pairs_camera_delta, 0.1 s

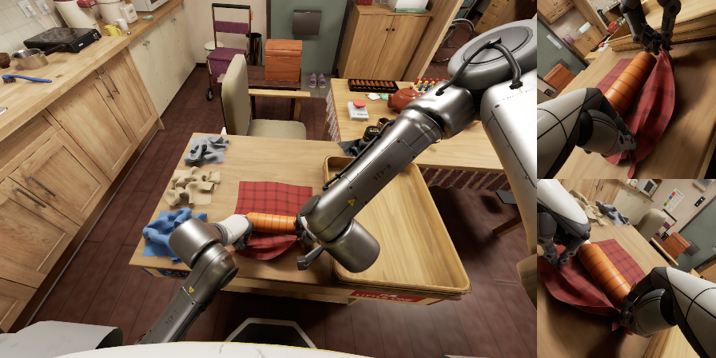R 101 168 608, 1 63 77, -28 -74 61, 0, tips 19 53 132, 24 67 134, 7 61 135, -11 60 132. L -76 193 649, 0 64 77, -55 64 -53, 0, tips 18 -46 135, 17 -60 137, 7 -48 67, -11 -47 60. Base. Camera 642, 0 -63 -77

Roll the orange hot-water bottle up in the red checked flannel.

R: position x=+0 y=+0 z=+0 thumb thumb_x=+3 thumb_y=+29 thumb_z=-18 index index_x=-2 index_y=-15 index_z=-5 middle middle_x=-1 middle_y=-13 middle_z=-5 ring ring_x=+0 ring_y=+0 ring_z=+0 | L: position x=+0 y=-2 z=+0 rotation rx=-0.1 ry=-0.1 rz=+0.1 grip=+1 thumb thumb_x=+6 thumb_y=-39 thumb_z=-22 index index_x=+9 index_y=+43 index_z=-24 middle middle_x=+0 middle_y=+0 middle_z=+0 ring ring_x=+0 ring_y=+0 ring_z=+0 | base forward=+0 left=+0 turn_left=+0.0
